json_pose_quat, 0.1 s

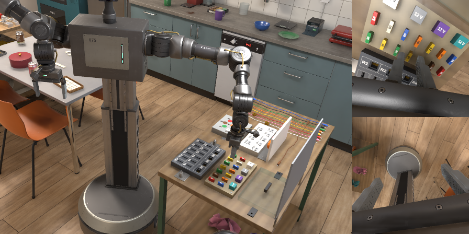R 378 -191 355, 0 0 -100, 0 -100 0, 110. L 347 651 99, 0 -1 -100, 97 -25 0, 22. Base. Camera 1693 430 1169, -83 -4 -55, -9 99 6
{"right": {"position": [0.378, -0.191, 0.355], "rotation": [0.001, -1.000, 0.000, 0.000], "gripper": 0.110}, "left": {"position": [0.347, 0.651, 0.099], "rotation": [0.002, 0.792, 0.610, -0.002], "gripper": 0.022}, "base": [0.000, 0.000, 0.000]}

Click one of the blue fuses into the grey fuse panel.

{"right": {"position": [0.378, -0.198, 0.355], "rotation": [0.000, -1.000, 0.000, 0.000]}, "left": {"position": [0.338, 0.673, 0.054], "rotation": [0.000, 0.854, 0.521, 0.002]}}
